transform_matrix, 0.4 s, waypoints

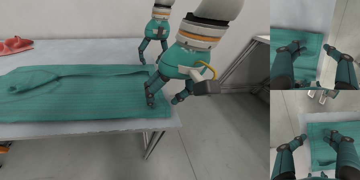R 353 28 199, -4 7 -100, -49 87 9, 46, tips 0 -32 146, 12 31 147, -12 31 146. L 550 133 201, -5 6 -100, 49 -87 -7, 46, tips 0 32 146, 12 -31 147, -12 -31 146. Base. Head 26 46. Camera 181 35 398, 63 30 -72, 43 -90 0
right matrix: -0.870 -0.492 -0.044 0.353 -0.494 0.867 0.074 0.028 0.002 0.086 -0.996 0.199; gripper: 0.046; thumb: 0.000 -0.032 0.146; index: 0.012 0.031 0.147; middle: -0.012 0.031 0.146
left matrix: 0.868 0.494 -0.046 0.550 0.496 -0.867 0.057 0.133 -0.012 -0.072 -0.997 0.201; gripper: 0.046; thumb: 0.000 0.032 0.146; index: 0.012 -0.031 0.147; middle: -0.012 -0.031 0.146
base: 0.000 0.000 0.000
head: 0.449 0.801

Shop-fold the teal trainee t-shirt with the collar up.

right matrix: -0.870 -0.491 -0.045 0.351 -0.493 0.867 0.074 0.025 0.002 0.087 -0.996 0.173; gripper: 0.045
left matrix: 0.868 0.494 -0.045 0.549 0.496 -0.866 0.057 0.131 -0.011 -0.072 -0.997 0.174; index: 0.012 -0.030 0.147
head: 0.447 0.800
